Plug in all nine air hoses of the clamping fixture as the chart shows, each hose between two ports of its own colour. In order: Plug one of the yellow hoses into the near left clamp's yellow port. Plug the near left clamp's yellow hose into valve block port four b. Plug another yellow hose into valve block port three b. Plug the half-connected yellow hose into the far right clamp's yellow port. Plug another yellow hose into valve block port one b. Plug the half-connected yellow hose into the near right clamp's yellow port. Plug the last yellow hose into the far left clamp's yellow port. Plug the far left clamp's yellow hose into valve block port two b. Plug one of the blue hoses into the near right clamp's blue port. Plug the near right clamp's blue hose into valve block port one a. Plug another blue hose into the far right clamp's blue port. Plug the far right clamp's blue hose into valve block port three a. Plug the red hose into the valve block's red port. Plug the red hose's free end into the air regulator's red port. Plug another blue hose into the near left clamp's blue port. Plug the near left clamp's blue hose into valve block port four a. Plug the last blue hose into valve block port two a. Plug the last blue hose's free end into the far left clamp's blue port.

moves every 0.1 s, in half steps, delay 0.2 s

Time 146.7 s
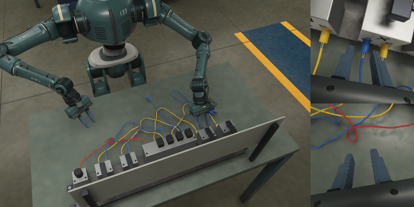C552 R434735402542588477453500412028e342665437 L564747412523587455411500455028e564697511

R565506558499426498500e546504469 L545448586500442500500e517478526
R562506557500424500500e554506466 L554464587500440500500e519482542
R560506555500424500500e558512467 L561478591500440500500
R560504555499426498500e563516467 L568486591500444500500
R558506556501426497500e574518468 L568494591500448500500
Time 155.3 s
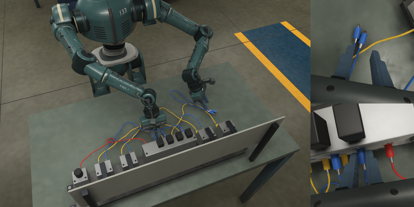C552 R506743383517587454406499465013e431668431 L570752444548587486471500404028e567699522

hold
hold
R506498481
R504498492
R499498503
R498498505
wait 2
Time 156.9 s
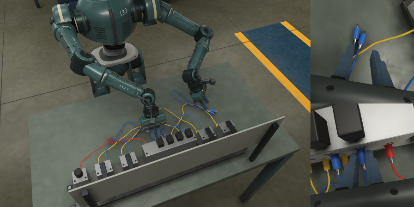C552 R506743383518586452407500464013e430667430 L571752444548587486471500404028e568699523

L536518481502510512500
L547520477505514513500
L545520476505516515500
L545520476505514515500
L541522479505512513500
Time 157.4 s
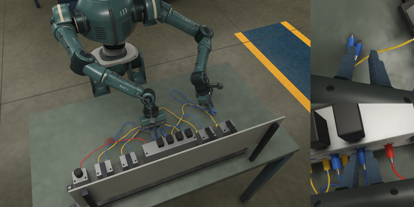C552 R506743383518586452407500464013e430667430 L579756439538591485463500407023e568698521

L525530487503508508500
L509536497
L499530503
L499516504
L503506514
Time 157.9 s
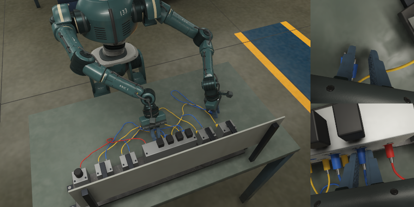C552 R506743383518586452407500464013e430667430 L585764436532594485458500409023e566700518

L502502525500500500503
L490500525e510490522
L476498517
L472498510
L475500509
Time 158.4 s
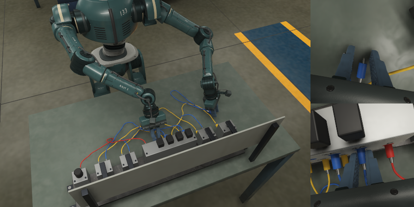C552 R506743383518586452407500464013e430667430 L583765440532594485458500409026e567699522

L478500510
L478498510
L487498505500500500497
L496500499
hold
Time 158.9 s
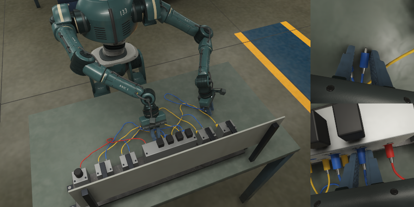C552 R506743383518586452407500464013e430667430 L578765442532594485458500409026e568699524

hold
L500498500
hold
hold
hold
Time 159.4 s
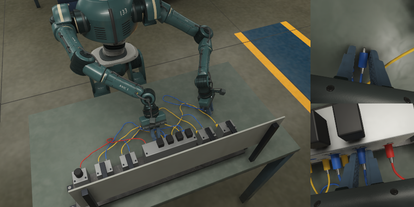C552 R506743383518586452407500464013e430667430 L578765442532594485458500409023e567699523

R498498505502502499515 L492482503499498496505
L483462506495496491500
L469442509492490484500
R497496503 L462440511492488477500
R493480511e492474496 L461456509493490481500
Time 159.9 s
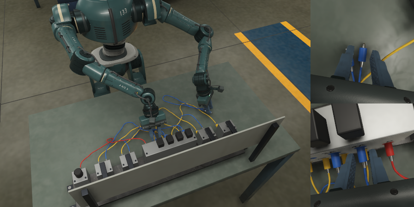C552 R506742384518586452406500465028e430667430 L574758443538591483461499408028e568698525

R485460522e480452492 L467478509496494489500
R465446540e461432486 L479494505498496494500
R444446553
R427462559
R417480561
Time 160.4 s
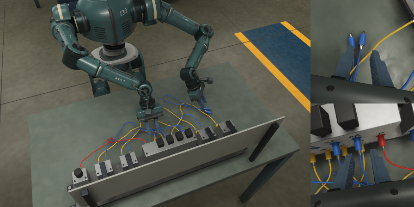C552 R499733391518586452406500465028e422654427 L568752445548586482466500406028e568699524

R411498561501500502500e437458490
R412508558e442466493
R425514547e456482494
R444516534e466494495 L500500500
R469512519
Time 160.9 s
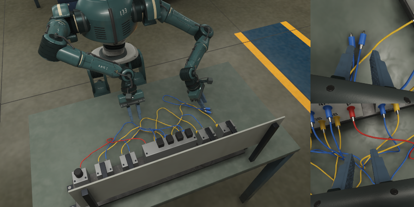C552 R479731406518586452406500465028e406644425 L568752445547586482466500406028e568698524

hold
hold
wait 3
L502500499
hold
hold
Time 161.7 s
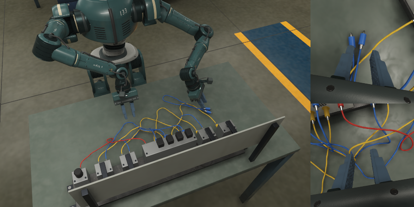C552 R475733409518586452406500465028e404644424 L568752445547586483466500406028e568699524

hold
L523514492503500508495
L545528484505502515500
L557534480507502519500
L551534482506502517500
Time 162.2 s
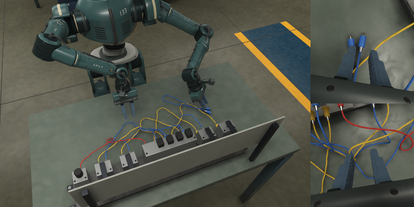C552 R475733409518586452406500465028e404644424 L572755443543589484465500406023e568698524

L532536489
L511538496
L500532500500500500500
L498518501
L489508504
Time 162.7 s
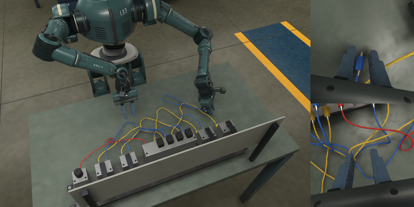C552 R475733409518586452406500465028e404644424 L579764440536592486465500406023e566701521

L479502507e503496503
L474500509
L475498509
hold
L500502500
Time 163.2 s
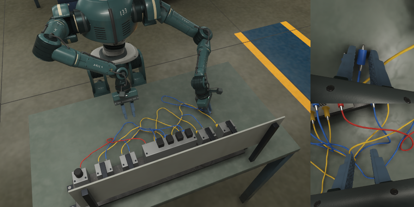C552 R475733409518586452406500465028e404644424 L574765442536592486465500406023e567701522

hold
L502500499
hold
hold
hold
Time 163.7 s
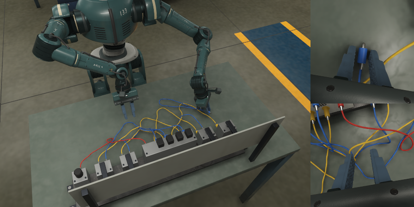C552 R475733409518586452406500465028e404644424 L574765442536592486465500406023e567701522

hold
hold
L494500500501492502500
L488500502501486504500
L489500500501488504500
L496500501500496500477
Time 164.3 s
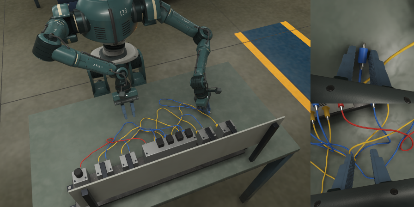C552 R475733409518586452406500465028e404644424 L574765442536593488468500405023e566701522

L500500500500500500500
hold
hold
L500496500
L497472497499504498500
